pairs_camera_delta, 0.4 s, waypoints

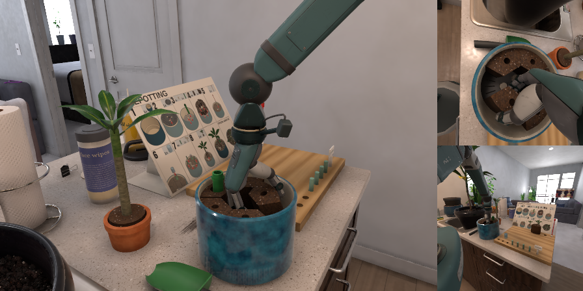R 93 114 631, 59 70 41, -78 63 6, 54, tips 15 12 124, 23 81 126, 7 81 125. Base. Camera 1358, -3 -93 -36

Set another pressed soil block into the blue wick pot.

position x=+0 y=-5 z=-2 grip=+1 thumb thumb_x=+0 thumb_y=-1 thumb_z=+0 index index_x=+0 index_y=+1 index_z=+0 middle middle_x=+0 middle_y=+0 middle_z=+0 | base forward=+0 left=+0 turn_left=+0.0
